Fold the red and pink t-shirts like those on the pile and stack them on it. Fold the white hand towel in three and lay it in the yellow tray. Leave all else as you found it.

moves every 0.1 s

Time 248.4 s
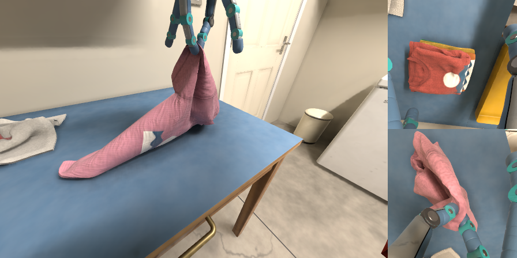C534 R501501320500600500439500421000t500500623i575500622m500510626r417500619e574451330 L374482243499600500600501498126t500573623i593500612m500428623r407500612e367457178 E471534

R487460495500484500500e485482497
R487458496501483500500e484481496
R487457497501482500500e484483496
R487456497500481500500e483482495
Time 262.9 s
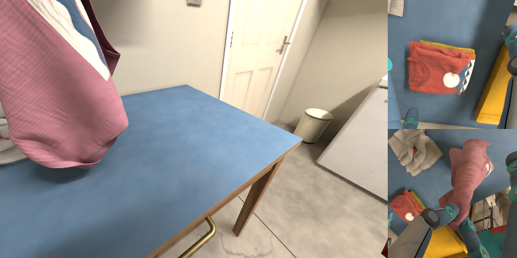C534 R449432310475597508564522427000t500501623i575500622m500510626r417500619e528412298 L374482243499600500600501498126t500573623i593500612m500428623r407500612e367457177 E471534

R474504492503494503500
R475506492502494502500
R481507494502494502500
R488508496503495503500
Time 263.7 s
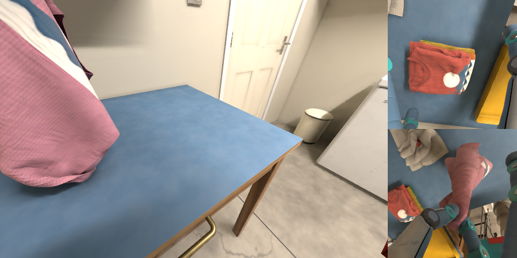C534 R444442307475596507573524436000t500501623i575500622m500510626r417500619e524417299 L374482243499600500600501498126t500573623i593500612m500428623r407500612e367457178 E471534

R527521503499499495500
R528522502499499495500
R528523503499500496500
R529524503499501496500
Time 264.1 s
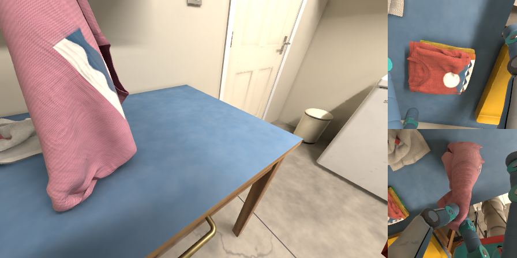C534 R456453309481598506575519436000t500501623i575500622m500510626r417500619e535417308 L374482243499600500600501498126t500573623i593500612m500428623r407500612e367457178 E471534

R531526504498502496500e527504517
R532527504498503496500
R534528503499503496500
R536530504499502496500
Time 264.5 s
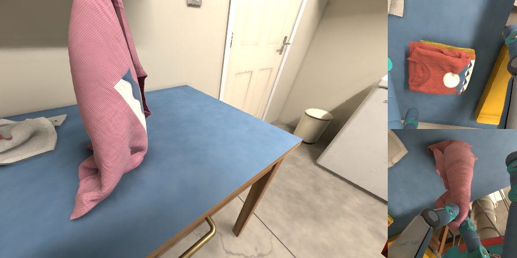C534 R470466311487599505573513433000t500501623i575500622m500510626r417500619e547420315 L374482243499600500600501498126t500573623i593500612m500428623r407500612e367457177 E471534

R537531505498502496500
R537531505498502496500e531510511
R537531505499502496500e530509508
R537531504499502496500e530511508
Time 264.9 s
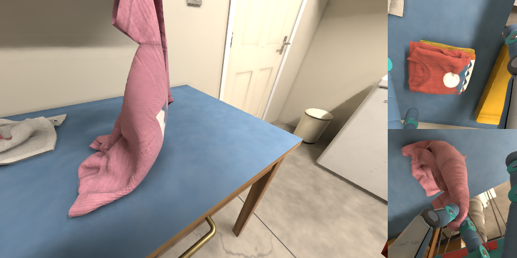C534 R486479313492600503572508431000t500501623i575500622m500510626r417500619e560425320 L374482243499600500600501498126t500573623i593500612m500428623r407500612e367457178 E471534

R537531504499503496500e529512507
R536530505499503496500e528512506
R535529505498502496500e526512504
R533528505498502496500
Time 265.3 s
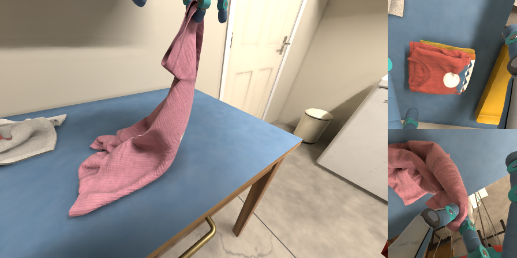C534 R499491315497600501570503428000t500501623i575500622m500510626r417500619e573430323 L374482243499600500600501498126t500573623i593500612m500428623r407500612e367457177 E471534

R532527504499503497500
R531526504500504499500
R531526504500504500500
R530525504500504500500
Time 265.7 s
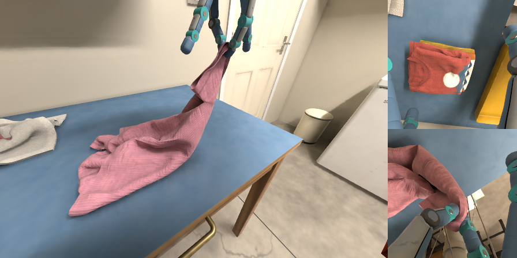C534 R515505317499600500566500424000t500501623i575500622m500510626r417500619e584436323 L374482243499600500600501498126t500573623i593500612m500428623r407500612e367457178 E471534

R529524504500504500500
R529524504500504499500
R529524504500504499500
R528524504500504500500e523508492
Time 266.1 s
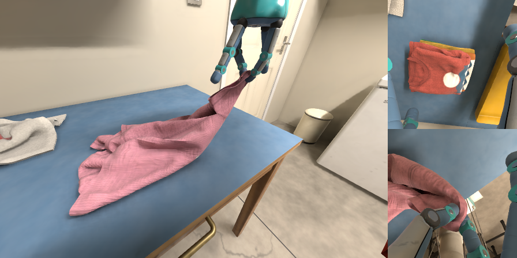C534 R527516320500600500561500421000t500501623i575500622m500510626r417500619e595441322 L374482243499600500600501498126t500573623i593500612m500428623r407500612e367457178 E471534

R527523504500504500500
R527522504500504500500
R527522504500504500500
R525520504501503500500
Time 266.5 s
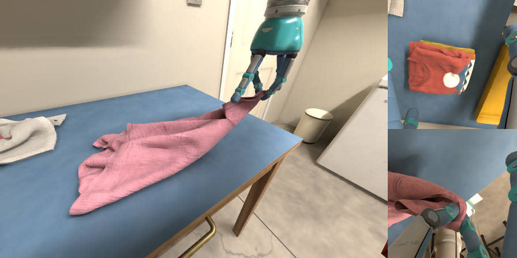C534 R538526322500600500556500417000t500501623i575500622m500510626r417500619e605445318 L374482243499600500600501498126t500573623i593500612m500428623r407500612e367457178 E471534

R515512502
R505503500500501500500
hold
hold
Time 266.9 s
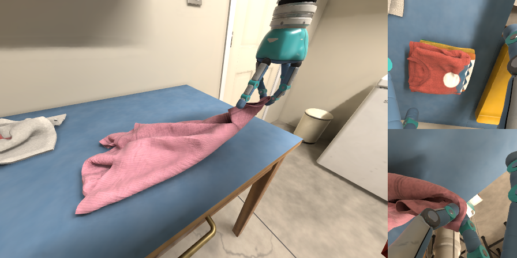C534 R541528322500600500555500417000t500501623i575500622m500510626r417500619e608447316 L374482243499600500600501498126t500573623i593500612m500428623r407500612e367457178 E471534

hold
hold
R500498500
hold
R500498500
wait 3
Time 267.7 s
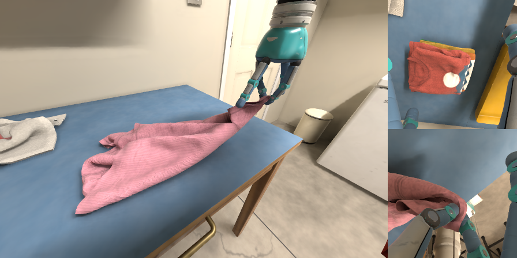C534 R541528322500600500555500417000t500501623i575500622m500510626r417500619e608446316 L374482243499600500600501498126t500573623i593500612m500428623r407500612e367457178 E471534

L506502504500503500500t500491500m500509500e500498504
L512504509500505500500t500487500m500513500e500495506
L515506512500507500500t500488500m500512500e500495511
L515506513500507500500t500491500m500511500e500496512
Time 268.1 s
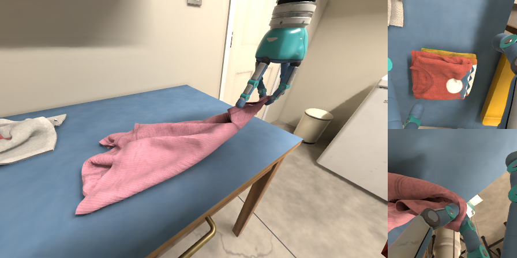C534 R541528322500600500555500417000t500501623i575500622m500510626r417500619e608446316 L378485247499600499600501490106t500560623i593500612m500440623r407500612e367456180 E471534

L516507513500508500500t500494500m500512500e500497514
L519508515501509500500t500495500m500512500e500498516
L521510517501510500500t500495500m500512500e499503519
L523512518500510500500t500494500m500512500
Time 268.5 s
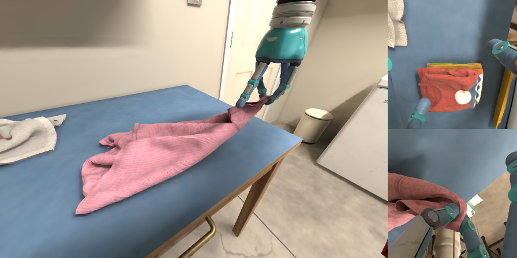C534 R541528322500600500555500417000t500501623i575500622m500510626r417500619e608447316 L386489254499600500597501477086t500553623i593500612m500454623r407500612e367456187 E471534

L525513520500511500500t500492500m500512500
L527514522500513500500t500492500m500512500e502505529
L530516523500515500500t500492500m500512500e504501530
L532518524500515500500t500492500m500512500
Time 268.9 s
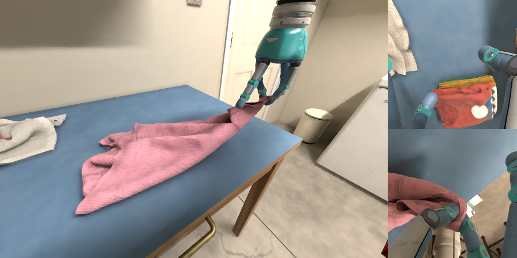C534 R541528322500600500555500417000t500501623i575500622m500510626r417500619e608447316 L398496264499600500591501458063t500544624i593500612m500467623r407500612e367458200 E471534

L534519526500516499500t500489500m500505500
L536520527501517499500t500488500m500505500
L538522527501518500500t500487500
L538523527500518500500t500497499i503500497m500507498r497500497
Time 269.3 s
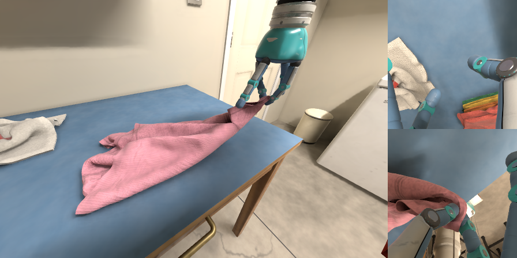C534 R541528322500600500555500417000t500501623i575500622m500510626r417500619e608446316 L413506276500600500577500436043t500530624i593500612m500473623r407500612e372464217 E471534

L538523527500517500500t500489496i501500499m500519493r499500499
L538524526501516500500t500496499i503500497m500504499r497500497
L538524525501516500500t500488497i502500498m500511496r498500498
L537524524500516499500t500501502i502500498m500490503r498500498
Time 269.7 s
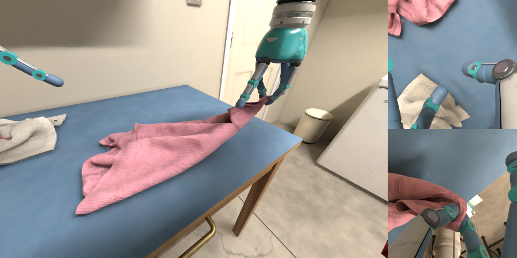C534 R541528322500600500555500417000t500501623i575500622m500510626r417500619e608446316 L429517288500600500559500419023t500521621i591500613m500484620r409500613e381471234 E471534

L535523523500515499500m500491503
L533522521501514500500t500505502
L531521520501513500500
L528520518500512500500
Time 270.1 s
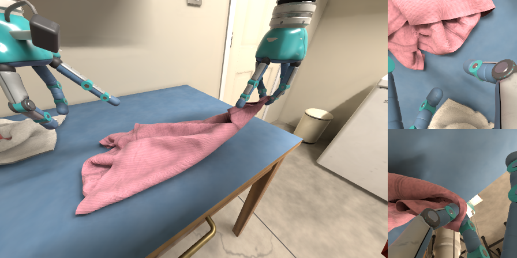C534 R541528322500600500555500417000t500501623i575500622m500510626r417500619e608446316 L443527298500600500541500409037t500525623i590500614m500475623r410500614e392477245 E471534

L525518516500511500500
L523516514501510500500
L521515513501509500500
L519513512500508500500
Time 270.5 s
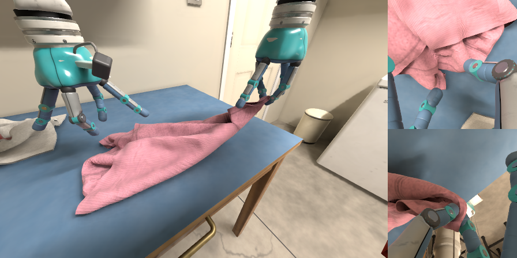C534 R541528322500600500555500417000t500501623i575500622m500510626r417500619e608446316 L452535304500600500528500404038t500526623i590500614m500474623r410500614e402480252 E471534

L517512510500507500500
L516511509501506500500
L514510508501506500500
L512508507500505500500
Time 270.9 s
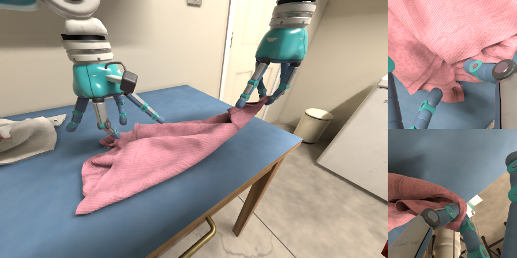C534 R541528322500600500555500417000t500501623i575500622m500510626r417500619e608446316 L459540309500600500518500402038t500526623i590500614m500474623r410500614e409482256 E471534

L508505504500503500500
hold
hold
hold
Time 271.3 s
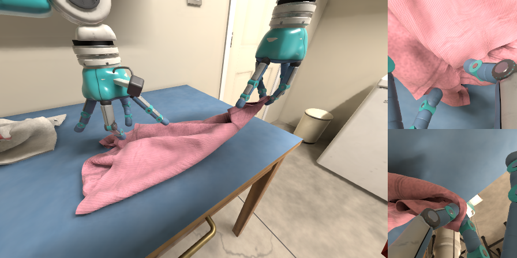C534 R541528322500600500555500417000t500501623i575500622m500510626r417500619e608446316 L460541309500600500517500401038t500526623i590500614m500474623r410500614e412483257 E471534

L502502500
L504506501
L505510501
L506513501
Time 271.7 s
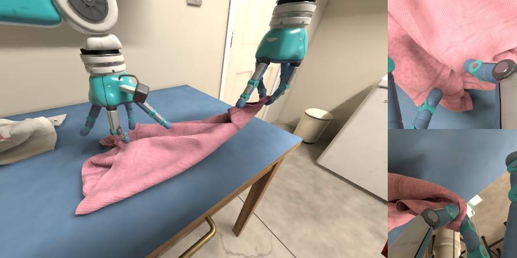C534 R541528322500600500555500417000t500501623i575500622m500510626r417500619e608446316 L461544310500600500517500401038t500526623i590500614m500474623r410500614e413484257 E471534

L506517501
L505518501
L504517501501500499500
L503516500
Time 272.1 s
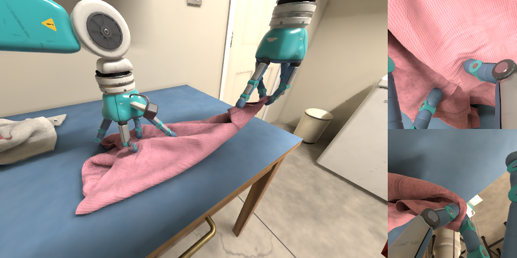C534 R541528322500600500555500417000t500501623i575500622m500510626r417500619e608447316 L463552311500600500517500401038t500526623i590500614m500474623r410500614e416488258 E471534

L502513499500500500500
L501509499
L501504500
hold
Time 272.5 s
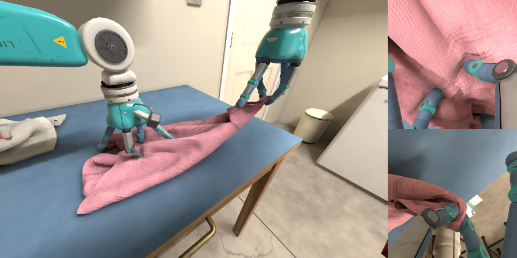C534 R541528322500600500555500417000t500501623i575500622m500510626r417500619e608446316 L464556311500600500517500401038t500525623i590500614m500475623r410500614e417491257 E471534

hold
L500499499
Lt500496500i506500495m500504500r494500495
Lt500495500m500505500
Lm500505500
Lt500495500m500506500
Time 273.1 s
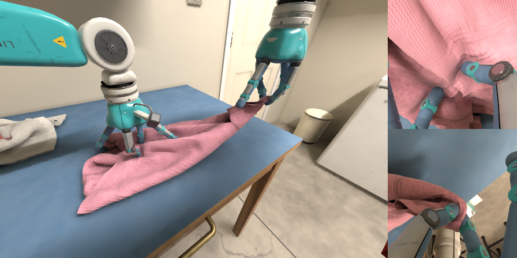C534 R541528322500600500555500417000t500501623i575500622m500510626r417500619e608447316 L464556311500600500517500401031t500522623i595500610m500477623r405500610e417491257 E471534

Lt500495500m500506500
Lt500495500m500506500
Lt500495500m500507499
Lt500495500m500507499
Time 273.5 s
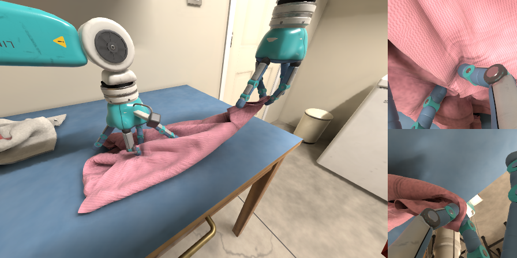C534 R541528322500600500555500417000t500501623i575500622m500510626r417500619e608447316 L464556311500600500517500401021t500517624i596500609m500482624r404500609e417491257 E471534

Lt500494499m500507499
Lt500494500m500506500
Lt500494500m500506500
Lt500494500m500506500
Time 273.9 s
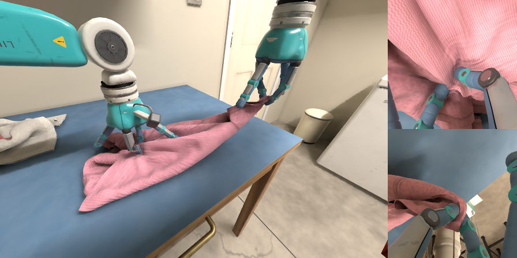C534 R541528322500600500555500417000t500501623i575500622m500510626r417500619e608447316 L464556311500600500517500401010t500512624i596500609m500488624r404500609e417491257 E471534

Lt500493499m500507499
Lt500493499m500507499
Lt500493499m500508501
Lt500497499m500509501
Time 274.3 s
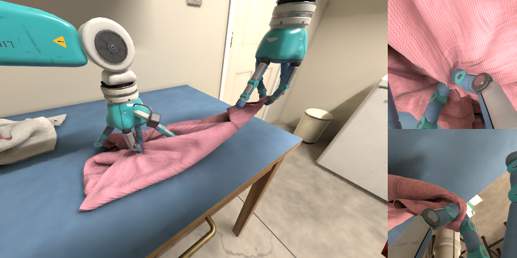C534 R541528322500600500555500417000t500501623i575500622m500510626r417500619e608446316 L464556311500600500517500401003t500508625i596500609m500491626r404500609e417491257 E471534

Lt500491495m500514495
Lt500479487i498500502m500527479r502500502
Lt500470478i495500504m500537463r505500504
Lt500468475i493500506m500540457r507500506
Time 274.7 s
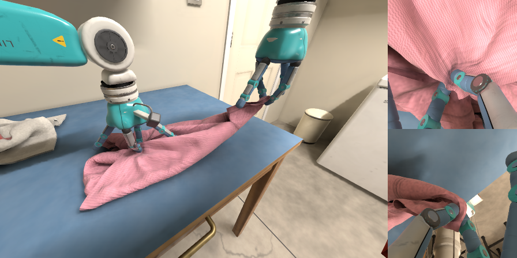C534 R541528322500600500555500417000t500501623i575500622m500510626r417500619e608447316 L464556311500600500517500401000t500506624i594500610m500492627r406500610e417491257 E471534

Lm500542458
Li495500504m500542459r505500504
Lt500471477i495500504r505500504
hold
